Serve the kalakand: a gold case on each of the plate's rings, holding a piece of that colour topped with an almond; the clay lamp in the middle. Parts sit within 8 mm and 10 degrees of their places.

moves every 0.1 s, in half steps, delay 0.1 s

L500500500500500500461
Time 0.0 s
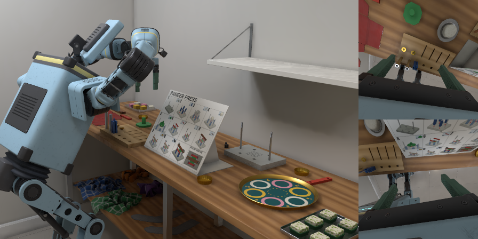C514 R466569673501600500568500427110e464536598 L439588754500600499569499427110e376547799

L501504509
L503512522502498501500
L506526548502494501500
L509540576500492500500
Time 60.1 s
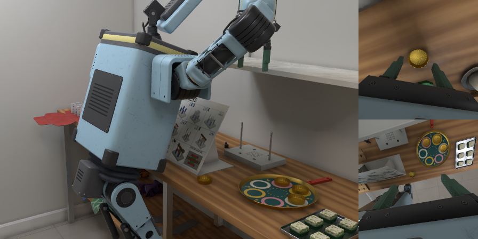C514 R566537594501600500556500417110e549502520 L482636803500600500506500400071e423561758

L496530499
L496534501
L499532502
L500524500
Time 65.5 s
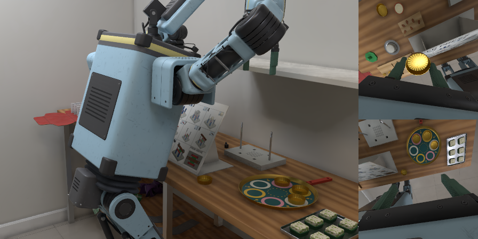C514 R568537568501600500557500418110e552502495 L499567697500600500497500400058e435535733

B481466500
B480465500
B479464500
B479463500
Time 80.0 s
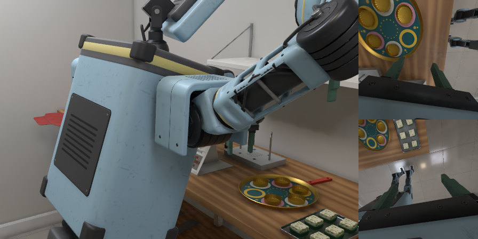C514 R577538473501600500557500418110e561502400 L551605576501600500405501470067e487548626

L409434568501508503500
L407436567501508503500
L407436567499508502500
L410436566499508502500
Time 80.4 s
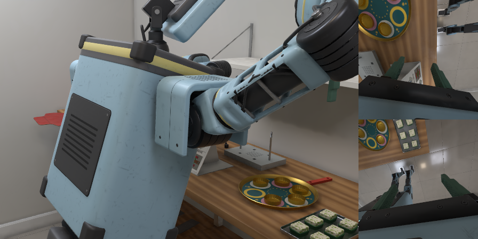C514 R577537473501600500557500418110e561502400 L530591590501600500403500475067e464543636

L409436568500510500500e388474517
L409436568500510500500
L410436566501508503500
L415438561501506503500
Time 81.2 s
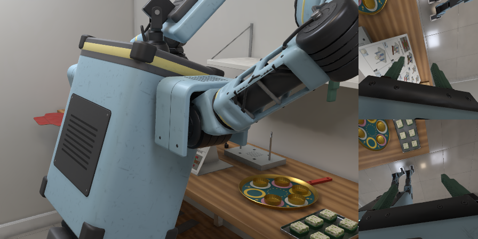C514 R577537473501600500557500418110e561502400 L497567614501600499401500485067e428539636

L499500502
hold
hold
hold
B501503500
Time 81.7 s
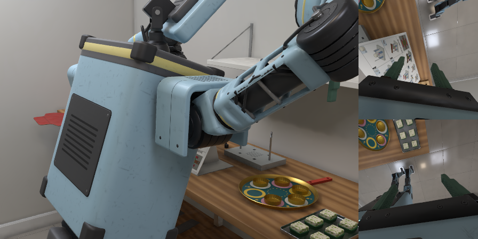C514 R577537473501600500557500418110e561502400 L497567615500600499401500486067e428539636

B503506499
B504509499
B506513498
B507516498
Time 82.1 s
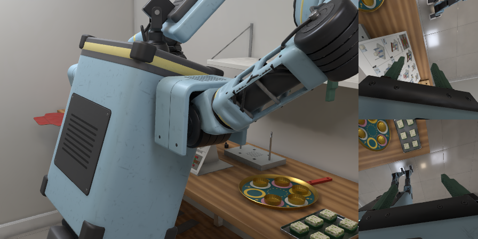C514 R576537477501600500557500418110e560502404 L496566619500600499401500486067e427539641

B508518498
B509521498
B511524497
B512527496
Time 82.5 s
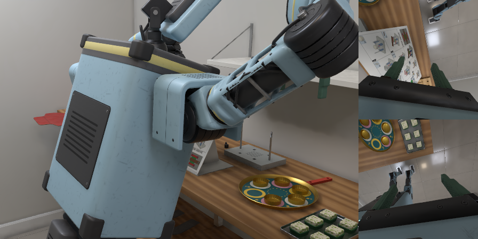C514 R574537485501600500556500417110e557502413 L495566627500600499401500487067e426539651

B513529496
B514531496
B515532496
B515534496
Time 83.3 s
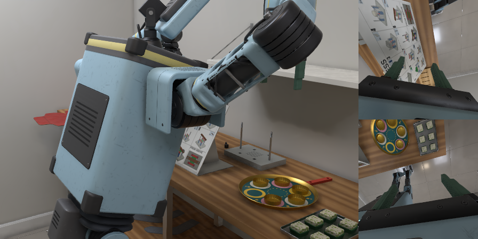C514 R568537514501600500554500416110e549502442 L493567658500600499401500489067e425539684

B517539495
B518539495
B518538496
B517538496
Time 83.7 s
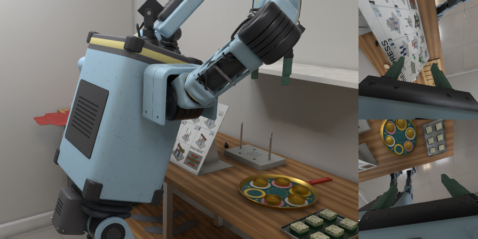C514 R565537531501600500553500415110e545502460 L492566676500600499400500491067e424539703

B516537495
B516536495
B516535496
B515534496
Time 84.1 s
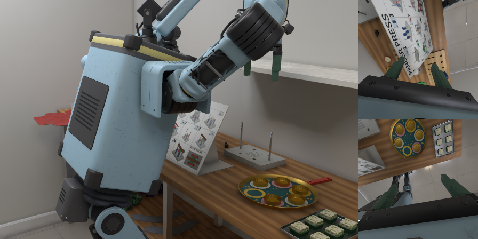C514 R562537549501600500551500414110e541502476 L491566695500600499400500492067e424539721

B514532496
B513529496
B512527497
B512526497
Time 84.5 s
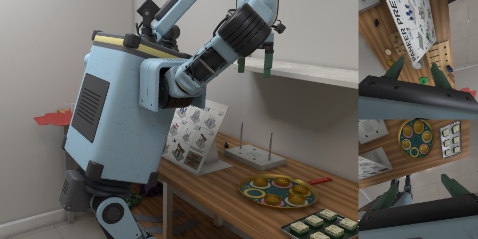C514 R560537561501600500550500414110e538502490 L491567708500600499400500493067e424539736

B511523497
B509520497
B507517498
B506514498
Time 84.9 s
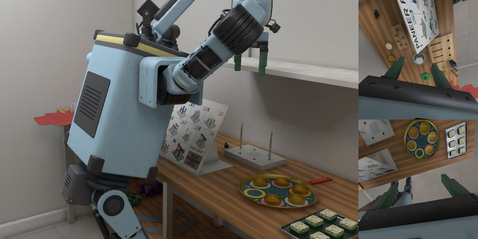C514 R558537572501600500550500413110e536502499 L491567719500600499400500494067e424539746

B505511499
B504509499
B503506499
hold
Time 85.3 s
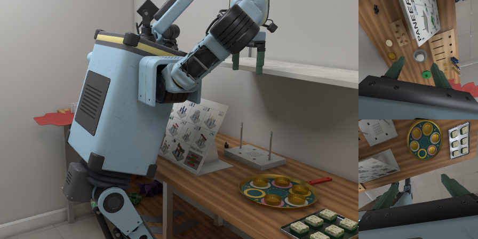C514 R558537576501600500549500413110e535502503 L491567724500600499400500495067e424539751

hold
hold
L508512507500502500503
L519528519500504500500
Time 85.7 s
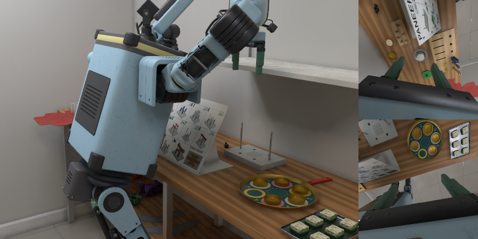C514 R558537575501600500549500413110e535502503 L491567723500600499400500495067e424539751

L535552534500506500500
L549572545500508500500
L557586552500510500500
L562590556501512498500
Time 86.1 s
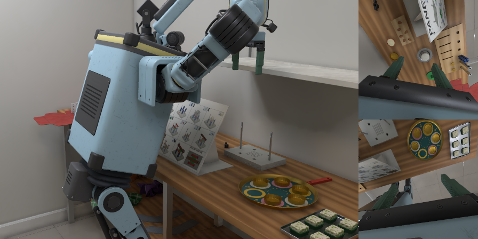C514 R558537575501600500549500413110e535502503 L499580731499600499400499500070e428544752

L563594558501512498500e537524501
L563592560501510498500
L565594561501510498500
L563594558501512498500
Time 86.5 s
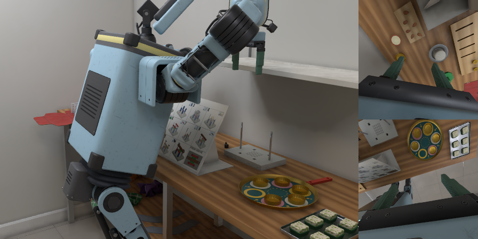C514 R558537575501600500549500413110e535502503 L513600744500600499400500508070e438550752

L563596558501512498500
L562596556501510498500
L556596549503510499500e562534484
L545590542503508499500e556532482
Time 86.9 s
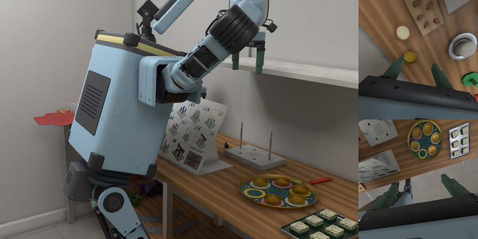C514 R558537575501600500549500413110e535502503 L527624758499600499402499518070e451559749

L529570526e538526485
L513546512501502498500
L506520506
hold
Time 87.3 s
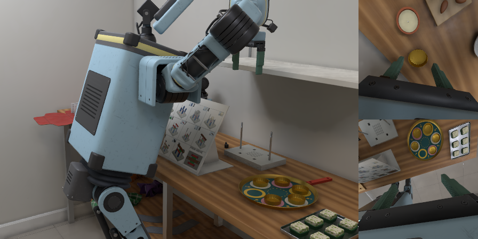C514 R558537575501600500549500413110e535502503 L531635762500600500402500520070e457563747

L501500498
hold
L500502500
L499514502
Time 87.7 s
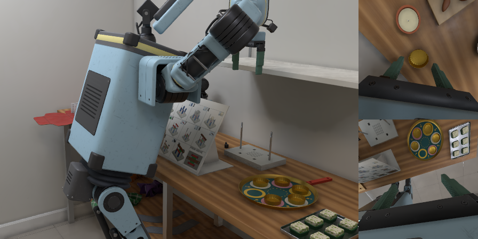C514 R558537575501600500549500413110e535502503 L531635762500600500402500520070e457563747

L500528500
L500536500
L500538500
L500530500
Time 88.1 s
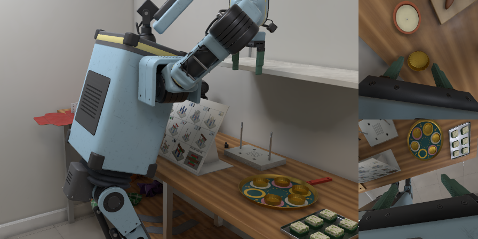C514 R558537575501600500549500413110e535502503 L531641762500600500402500520070e458566746

L500522500500500500497
L498512499500500500496
hold
L500500500500500500497
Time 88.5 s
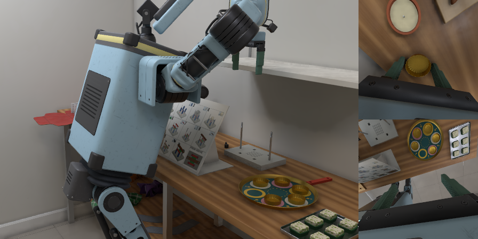C514 R558537575501600500549500413110e535502503 L530645762500600500402500520066e458568746

hold
L500500500500500500497
hold
L500500500500500500497
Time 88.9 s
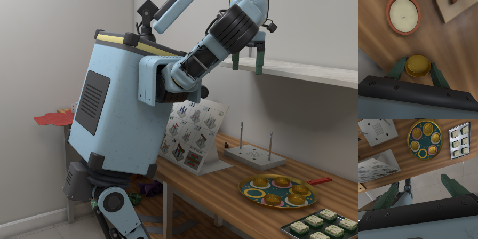C514 R558537575501600500549500413110e535502503 L530646762500600500402500520059e458568746

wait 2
L502496501
L500484500
L498466499
L490438493
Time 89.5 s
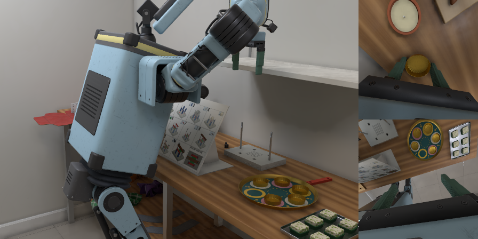C514 R558537575501600500549500413110e535502503 L530642762500600500402500520059e457566746

L481412481500502500500
L467400471e453450521
L456398461500502500500
L448400452499504502500
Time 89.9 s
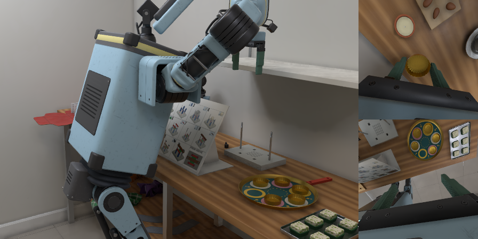C514 R558538575501600500549500413110e535502503 L524621756501600501402501522059e447557750

L446404447499504502500
L444410446499504502500
L440410443499504502500
L439410443499504502500
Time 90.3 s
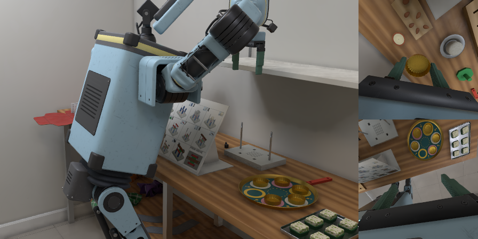C514 R558537575501600500549500413110e535502503 L514603745500600501403500524059e435550752

L440410443e460464500
L440410443499504502500
L440412443
L443418448499504502500
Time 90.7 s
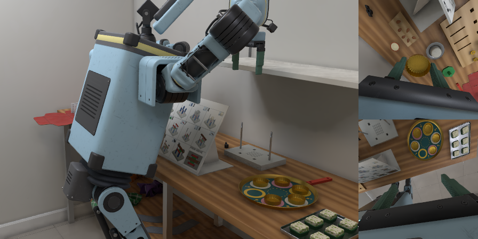C514 R558537575501600500549500413110e535502503 L501583732500600501404500527059e427543752

L450426453
L463446465497502501500
L478466478
L491484489
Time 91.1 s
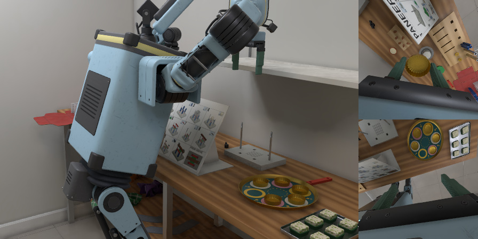C514 R558537575501600500549500413110e535502503 L491568723500600500404500529059e424540751

hold
L500500500
hold
hold
B498498498
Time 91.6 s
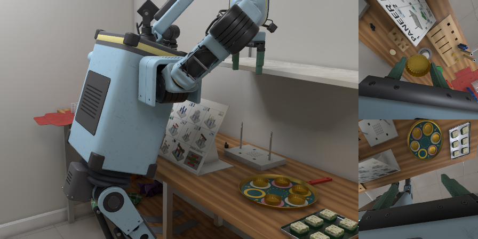C514 R558537575501600500549500413110e535502503 L491567723500600500404500529059e424539751

B495493494
B490487490
B486481486
B483476483
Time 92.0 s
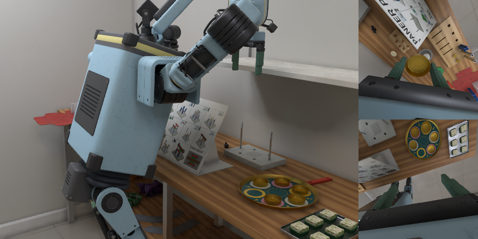C514 R557537569501600500547499412110e532502495 L493567718500600499405500531059e427539746

B480473480
B478470477
B476468475
B474466474
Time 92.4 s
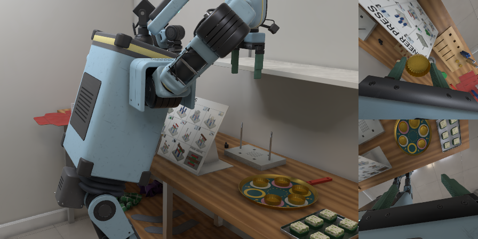C514 R552537547501600500542500409110e522502474 L498567699500600500407500537059e435539731

B473465473
B473465473
B474466474
B476468476
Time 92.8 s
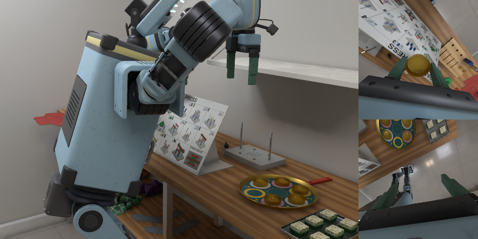C514 R542537516501600500533500406110e507502450 L502567673500600500411500545059e442539713

B478470478
B481474480
B483477482
B487482486
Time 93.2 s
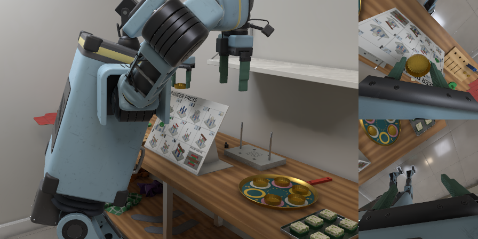C514 R535537498501600500528500404110e495502432 L504567657500600500414500550059e447539699

B491487491
B494493495
hold
hold
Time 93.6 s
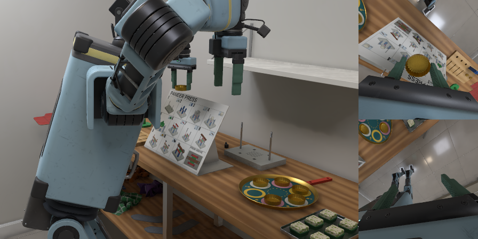C514 R531538490501600500525500403110e491502426 L504567649500600500415500552059e448539694

hold
hold
hold
hold
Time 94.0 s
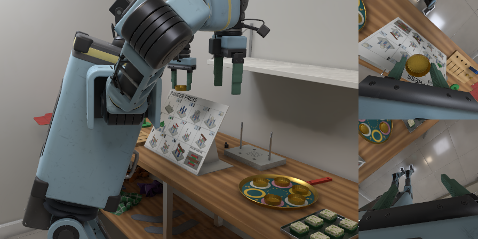C514 R532537490501600500525500403110e491502427 L504567650500600500415500552059e448539695

hold
hold
hold
hold
L506506487
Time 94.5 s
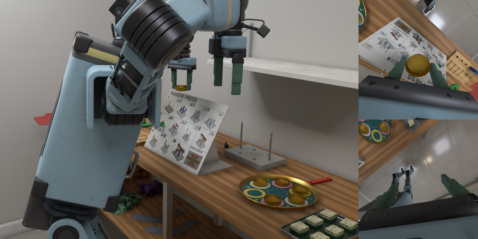C514 R531537490501600500525500403110e491502427 L505567650500600500415500552059e448539695

L516516469
L528532444500502500500
L540542420
L549550406500504500500
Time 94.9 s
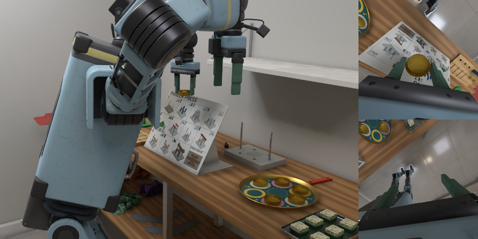C514 R531537490501600500525500403110e491502427 L510573638500600500415500553059e459540692

L554554402e601504459
L558554403498502499500e597504451
L560554404499502497500
L564554405501504498500
